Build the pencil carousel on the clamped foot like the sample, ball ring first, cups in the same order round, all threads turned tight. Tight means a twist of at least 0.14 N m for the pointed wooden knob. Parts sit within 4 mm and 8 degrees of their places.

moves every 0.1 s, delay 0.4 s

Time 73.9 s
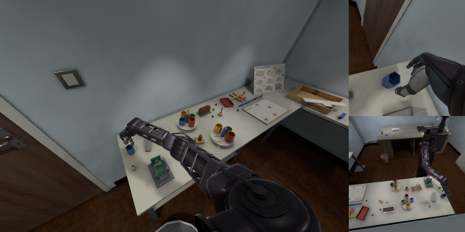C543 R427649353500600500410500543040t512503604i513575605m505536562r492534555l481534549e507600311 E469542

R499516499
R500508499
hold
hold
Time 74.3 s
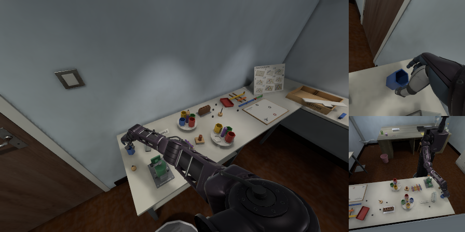C543 R426661354500600500410500543040t512503604i513576605m505536562r492534555l481534549e500601308 E469542

hold
hold
Rt500513500i500488500l501499501
hold
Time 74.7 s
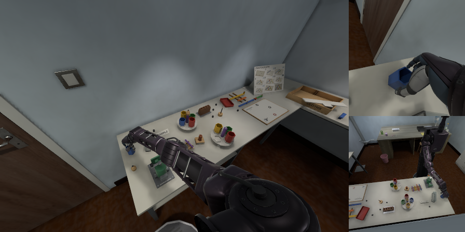C543 R426664354500600500410500543040t512503604i513576605m505536562r492534555l481534549e498601306 E469542

Rt500512500i500488500
Rt500502500i500497500
Rt501505499i501493499m500500498r500500498l500500498
Rt501510498i501489498m500500497
Rr500500497l501500498
Rt501514498i501488498m500500497l501500498
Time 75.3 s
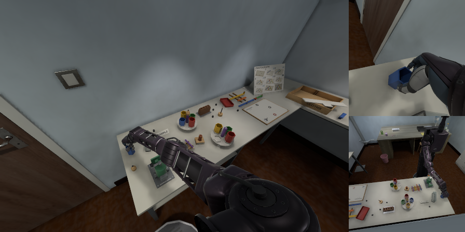C543 R426664354500600500410500543026t512512604i512566605m505536562r492534555l482533550e498601306 E469542

Rr500500498
R499498498m500500497r500500498l500500498
R499487499501502500500r500500498l500500498
R500474499500504500500
R501459499500507500500m500500498r500500498l500501498e519497513
R500448499500508500500
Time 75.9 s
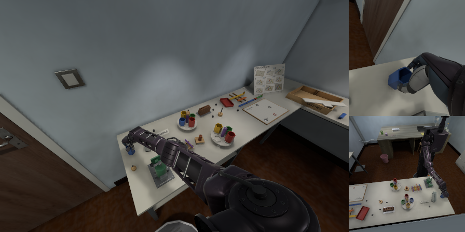C543 R426664354500600500410500543025t513513604i512565605m505537558r492534552l483533547e498601306 E469542

R500443499500508500500
R500442499500509500500t500513498m500501498r500501498l500501499
R503443499500510500500
R510446500500510500500
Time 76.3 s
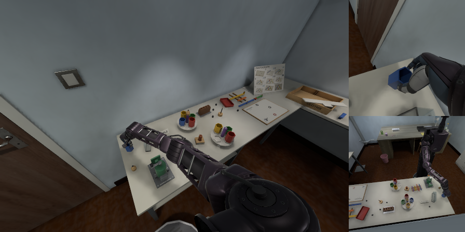C543 R426652354500600500413500550025t513513604i512565605m505537555r492534550l482533545e503601309 E469542

R527461502500511499500e525485517
R543478504500511499500e544483521
R553496506499510500500r500501499l500501499e555485518
R557507506499509500500e558486512
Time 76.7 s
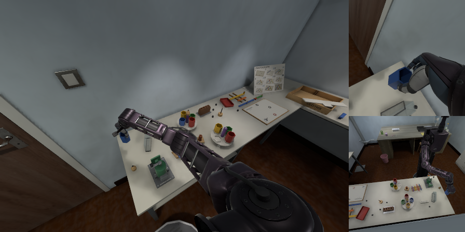C543 R427628354499600501421499561025t512513604i512565605m505538553r492534548l482535543e507596314 E469542

R556511506499509500500e555492504
R555511506499509500500
R555512506499508499500
R555511506500508499500
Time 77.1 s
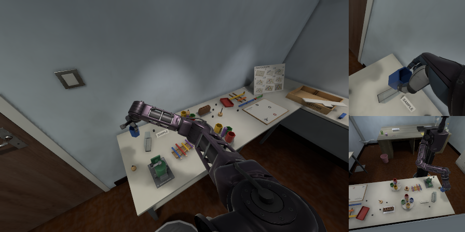C543 R445620356500600501431499573026t512513604i512565605m505538553r492535547l482535543e523590322 E469542

R555511506500509500500
R555510506500509500500
R555510506500509499500
R555510506500509499500
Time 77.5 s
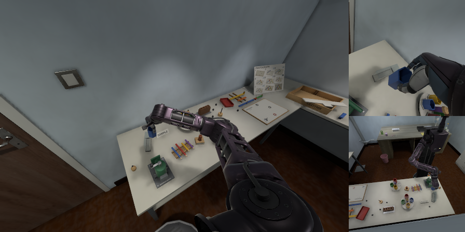C543 R468625360500600500441500581026t512513604i512565605m505538553r492535547l482536542e545588321 E469542

R555511506500509500500
R555510506500509500500
R555510506500509500500
R555510507500509500500
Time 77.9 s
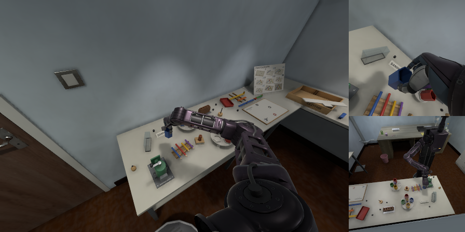C543 R492630363500600500452500588026t512513604i512565605m505538553r492535547l482536542e563586316 E469542

R555511507500509499500
R555511507500509499500
R554510506500508500500
R556510506500509500500
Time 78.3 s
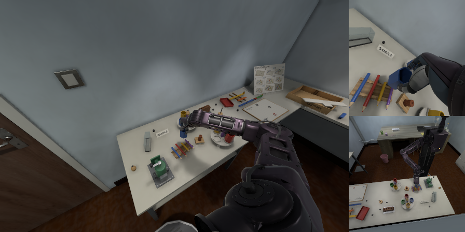C543 R515634366499600500464500593026t512513604i512565605m505538553r492535547l482536542e578579308 E469542

R556510507500509500500
R555510507500509500500
R554510506500509499500
R551509506500509499500
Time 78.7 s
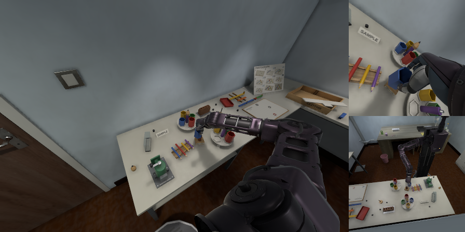C543 R539639369500600500476500597026t512513604i512565605m505538553r492535547l482536542e588571302 E469542

R542508505500507499500
R530506503500505500500
R515502502
hold
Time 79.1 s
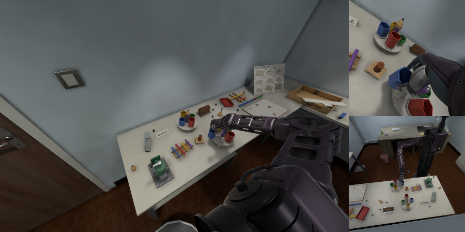C543 R562644372500600500489500599026t512513604i512565605m505538553r492535547l482536542e591564299 E469542

hold
hold
hold
hold
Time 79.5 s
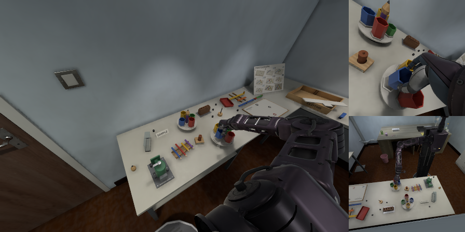C543 R573646374499600500495500600026t512513604i512565605m505538553r492535547l482536542e592564298 E469542

hold
R498500499
hold
hold
R498499499
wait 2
R499507498
R498514498
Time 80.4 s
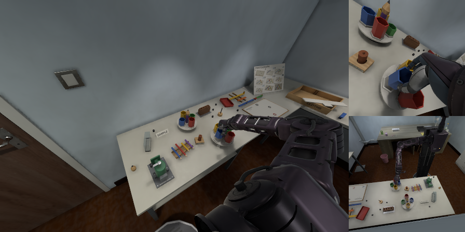C543 R573646374500600500495500600026t512513604i512565605m505538553r492535547l482536542e592564298 E469542

R498516498
R499513499
R499511499
R499508499
hold
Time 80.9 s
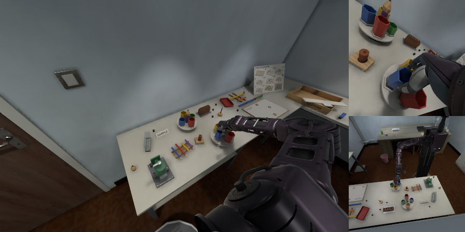C543 R573648374499600500495500600026t512513604i512565605m505538553r492535547l482536542e591566298 E469542

R499501499
hold
hold
hold
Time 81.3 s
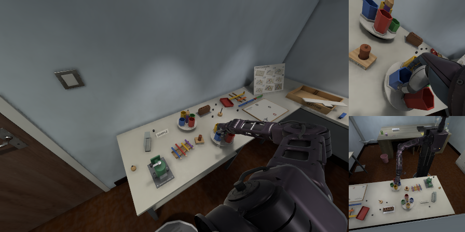C543 R572654373499600500495500600026t512513604i512565605m505538553r492535547l482536542e590570299 E469542

hold
Re501505497
Re502509494
Re502510494
Re502511493
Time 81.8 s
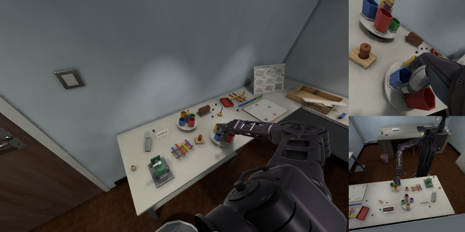C543 R573654373499600500495500600026t512513604i512565605m505538553r492535547l482536542e590570299 E469542

R498499499e502513491
Re501516490
Re500520489
Re499523488
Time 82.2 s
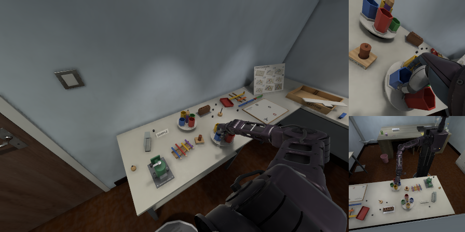C543 R573654373499600500495500600026t512513604i512565605m505538553r492535547l482536542e591573297 E469542

Re497526487
Re494529487
Re491531487
Re488531489
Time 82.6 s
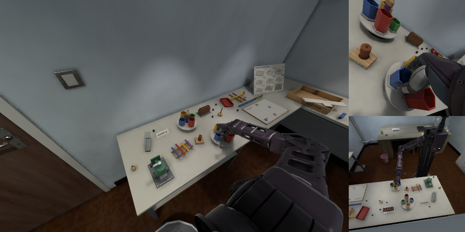C543 R572654373499600500495500600025t512513604i512565605m505538553r492535547l482536542e591579293 E469542

R499499500e484532490
Re481531492
Rt502513498r499501500e478530494
Rt502511499i501490499e476528496
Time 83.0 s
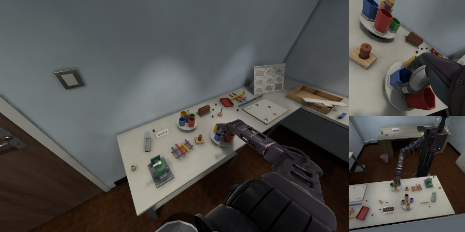C543 R572654373499600500495500600025t512513604i512565605m505538553r492535547l482536542e589591288 E469542

Rt501505500i501496500r500501500e482519498
Rt499499500i500501500r501499500
Rt499497500i500502500
Rt500495500i500504500
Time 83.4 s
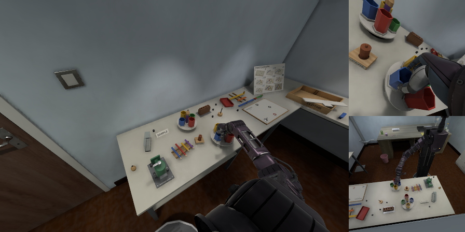C543 R572654373499600500495500600026t512513604i512565605m505538553r492536547l482536542e582604284 E469542

R500492501t500492500i500508500m500499503r500500502l500500502
R501482504t501494500i500506500m500499506r499499503l500498504
R505475515t501497500m500498506r499499506l501498505
R509473529m500500505l500499503
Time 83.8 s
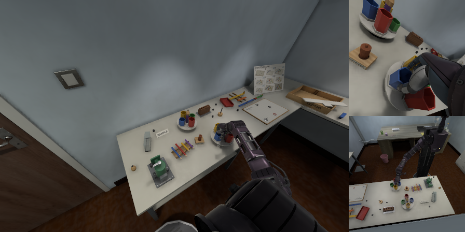C543 R572654373499600500495500600028t512511604i512567605m505538553r492535547l482536542e577608283 E469542

R513475540m500500504
R514477543m500501503r500500502l500500501
R513482539r500500502
R511488533l500500501
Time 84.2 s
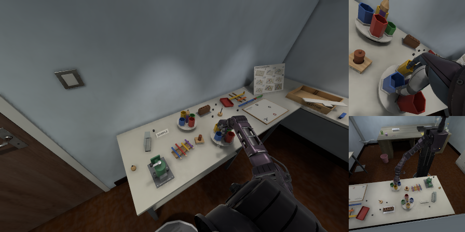C543 R573648376499600500495500600037t512505604i512573605m505536558r492534550l482534546e578606287 E469542

R510494528r500500502l500500501
R506502518r500500501
R502510508501500499500
R498512500l501500501e482468522
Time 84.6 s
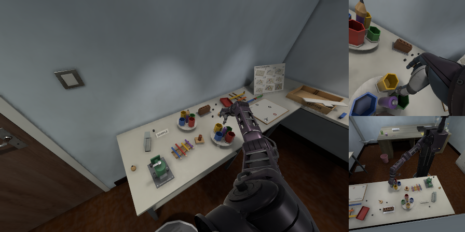C543 R579639393499600499495501600038t513505604i512573605m505537562r491534554l482534548e573594304 E469542

R497506497e489477514
Re496492505
R499500497l500499501
hold
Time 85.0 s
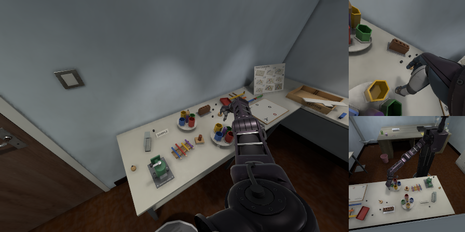C543 R583640402499600500495500600038t513505604i512573605m505537562r491534555l481534549e563581318 E469542

hold
hold
hold
Rt500499500i501502500m500500502
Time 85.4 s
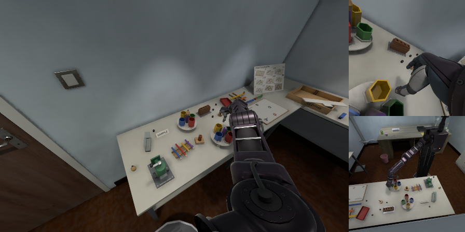C543 R582642402500600500495500600038t513505604i512573605m505537562r491534555l482533550e559576321 E469542

Rt500495500i503507500m499502515
Rt500489500i505512500m499514532
Rt500487499i505512499m499540539
Rt500489499i505508499m501550528
Ri503504499m501533511
Rm501520500
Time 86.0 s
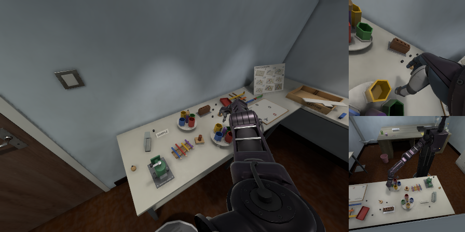C543 R582642402500600500495500600043t513502605i514578606m505537571r491534555l482533550e559576321 E469542

hold
hold
hold
hold
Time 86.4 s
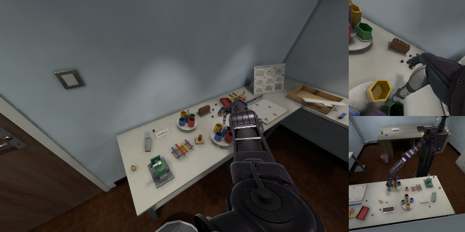C543 R582642402500600500495500600081t513490603i520589604m505583606r491534555l482533550e559576321 E469542

R500497498500499500500
R502495499501498499500
R505492499503497499500
R506488500504495499500e512508490
R504485499505492498500e517515486
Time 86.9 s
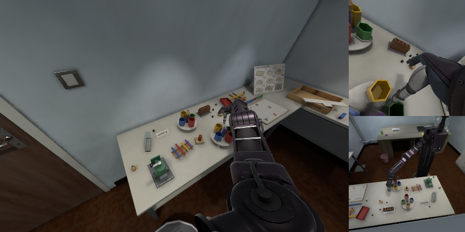C543 R582642402500600500495500600081t513489603i520589604m505590605r491534555l482533550e559576321 E469542

R497483496505487498500e519517483
R490482493504484498500e520513482
R479485488502481498500e521511481
R470489482500479499500e521509480
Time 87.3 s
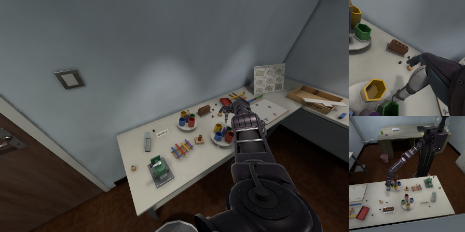C543 R585639402501600504491497600081t513489603i520589604m505590605r491534555l482533550e563578319 E469542

R463493476498477500500e519506481
R460498471496477500500e518503483
R462502469494479501500e514500486
R468504470494483501500
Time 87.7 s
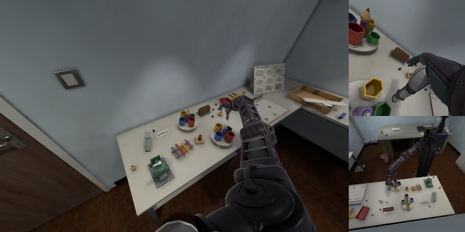C543 R582633401503600509473492596081t513489603i520589604m505590605r491534555l482533550e571585311 E469542

R477503477495488501500
R487501486497493501500
hold
hold
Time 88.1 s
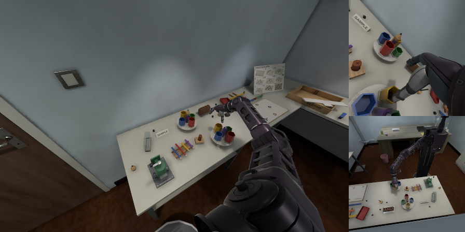C543 R565632390501600505441497580081t513489603i520589604m505590605r491534555l482533550e579586304 E469542

R499500499
hold
hold
hold
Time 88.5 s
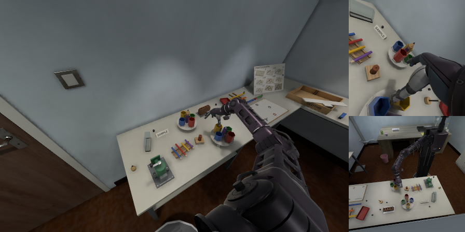C543 R559633383500600500431500573081t513489603i520589604m505590605r491534555l482533550e581587301 E469542

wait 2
R488501494500496500500t500512501i500494501m500492500
R475503488500492500500t500517501i500488501m500487500
R462506482500489500500t500515501i500487500m500487500
R453508478500486500500t500512500i500489500m500487500
